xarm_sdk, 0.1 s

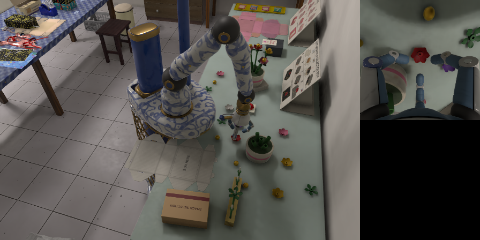R 289 196 57, -7 -2 -100, -48 88 1, 48, tips 0 -32 133, 28 16 133, -28 16 133. Base. Camera 892 -553 1085, -59 40 -70, 60 80 -5
arm.set_servo_cartesian([289.0, 196.2, 56.8, 179.1, -3.8, -151.5])
arm.set_gripper_position(289)
arm.move_thumb(0.0, -32.4, 133.4)
arm.move_index(27.6, 16.0, 133.2)
arm.move_middle(-27.8, 16.2, 133.2)
base.move(0.0, 0.0, 0.0)

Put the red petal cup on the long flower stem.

arm.set_servo_cartesian([288.7, 196.5, 56.2, 179.0, -3.6, -151.6])
arm.set_gripper_position(290)
arm.move_thumb(0.0, -32.0, 132.9)
arm.move_index(27.8, 16.1, 132.8)
arm.move_middle(-27.7, 16.3, 132.8)
